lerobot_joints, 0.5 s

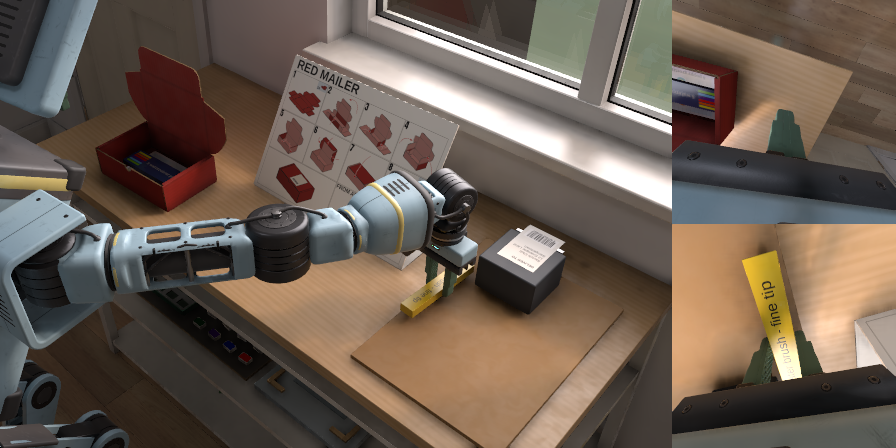R joints 125 50 -98 29 97 -87 -12, 595 -627 37, 1 0 -100, 17 99 0, 29. L joints 132 61 -85 107 101 -97 46, 493 309 135, 0 -8 -100, 3 100 -8, 0. Torso joints 303. Base. Camera -312 -1076 1009, 61 47 -64, 60 -80 0
{"right_j1.pos": 124.9, "right_j2.pos": 49.8, "right_j3.pos": -98.5, "right_j4.pos": 28.5, "right_j5.pos": 97.2, "right_j6.pos": -86.7, "right_j7.pos": -11.9, "right_grip.pos": 26, "left_j1.pos": 131.6, "left_j2.pos": 60.9, "left_j3.pos": -85.1, "left_j4.pos": 107.5, "left_j5.pos": 100.6, "left_j6.pos": -96.7, "left_j7.pos": 46.1, "left_grip.pos": 0, "t1.pos": 303.3, "forward.pos": 0.0, "left.pos": 0.0, "turn_left.pos": 0.0}

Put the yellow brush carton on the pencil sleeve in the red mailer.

{"right_j1.pos": 136.4, "right_j2.pos": 57.6, "right_j3.pos": -103.7, "right_j4.pos": 45.7, "right_j5.pos": 97.1, "right_j6.pos": -92.3, "right_j7.pos": -3.0, "right_grip.pos": 24, "left_j1.pos": 131.6, "left_j2.pos": 60.9, "left_j3.pos": -85.1, "left_j4.pos": 107.4, "left_j5.pos": 100.7, "left_j6.pos": -96.7, "left_j7.pos": 46.1, "left_grip.pos": 0, "t1.pos": 302.9, "forward.pos": 0.0, "left.pos": -0.1, "turn_left.pos": 0.0}
